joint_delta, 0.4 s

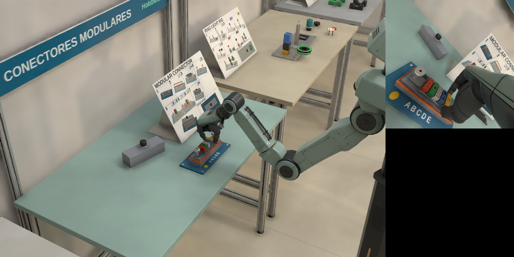R joints -27 34 103 -10 -99 -5, 666 264 72, 7 -16 -98, 91 40 0, 20, tips 19 27 149, 20 78 150, 8 54 75, -14 52 67. Torso joints 533. Base. Camera -816 1360 1335, 69 -47 -55, -57 -82 -1

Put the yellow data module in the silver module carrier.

R499530506496461492512t500492500i499512500m500498508r500498506 B500500500
